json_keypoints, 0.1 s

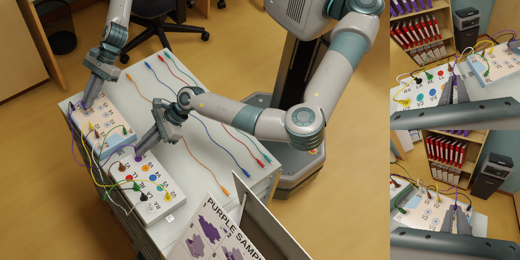R 837 -205 94, 68 19 -71, 26 -97 0, 11. L 788 67 95, 68 -18 -71, -25 -97 1, 11. Base. Camera 1055 734 1241, -33 -45 -83, -81 59 0
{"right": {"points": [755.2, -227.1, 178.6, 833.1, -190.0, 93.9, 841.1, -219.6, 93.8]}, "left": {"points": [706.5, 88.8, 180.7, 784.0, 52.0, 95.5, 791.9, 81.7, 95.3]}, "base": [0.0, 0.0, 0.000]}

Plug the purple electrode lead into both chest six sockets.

{"right": {"points": [754.8, -227.0, 174.2, 834.1, -194.9, 89.5, 839.4, -214.6, 89.4]}, "left": {"points": [706.1, 89.0, 176.6, 785.0, 57.5, 91.3, 790.1, 76.8, 91.2]}, "base": [-0.1, 0.0, 0.000]}
